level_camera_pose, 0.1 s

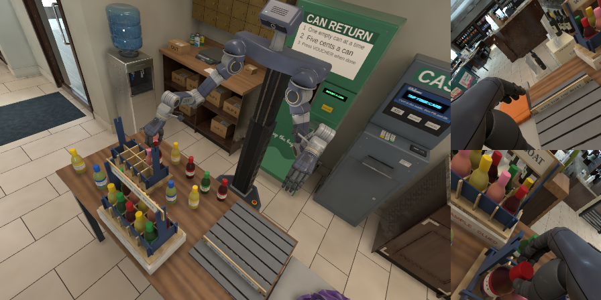R -234 772 819, 0 100 -2, -63 -2 -78, 19, tips 15 28 124, 24 62 126, 6 62 125, -10 43 56, -22 42 51. L 376 666 580, -15 97 -19, 59 24 77, 96, tips 15 12 123, 21 -106 124, 4 -106 125, -13 -107 122, -28 -104 102. Base. Camera 1013, 11 67 73, 99 -15 0
R441693455500600498437498422019t500500500i500500500m500500500r500500500l500500500 L594667395485597481559524577096t500500500i500500500m500500500r500500500l500500500 B500500500

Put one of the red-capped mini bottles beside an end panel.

R442697455500600498437498422004t502520493i498488496m499489495l501499501 L594666395
